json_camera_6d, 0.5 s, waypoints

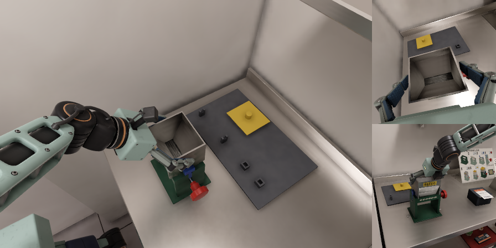R -25 42 600, 60 13 79, 50 71 -50, 138. Base. Camera 723, -3 -56 -83
{"arm": {"position": [-0.025, 0.042, 0.600], "rotation": [0.623, -0.693, -0.364, 0.498, 0.709, -0.499], "gripper": 0.138}, "base": [0.000, 0.000, 0.000]}

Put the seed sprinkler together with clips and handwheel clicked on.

{"arm": {"position": [-0.021, 0.000, 0.552], "rotation": [0.626, -0.691, -0.362, 0.497, 0.711, -0.498], "gripper": 0.138}, "base": [0.000, 0.000, 0.000]}
